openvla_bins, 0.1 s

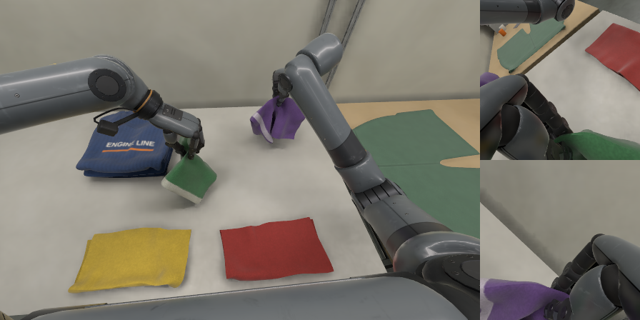R 128 -205 605, -2 52 85, -22 -83 51, 2, tips 18 31 123, 24 50 125, 6 49 125, -13 48 121. L -131 -18 471, -3 62 78, -100 3 -6, 3, tips 13 -30 123, 24 -49 124, 6 -50 125, -13 -48 121. Base. Head -5 52. Camera 1365, 0 -61 -79

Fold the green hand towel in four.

132 131 126 128 122 121 0 128 128 128 128 128 128 128 128 128 128 128 128 126 128 128 128 126 130 0 128 128 128 128 128 128 128 128 128 128 128 128 128 128 128 128 128
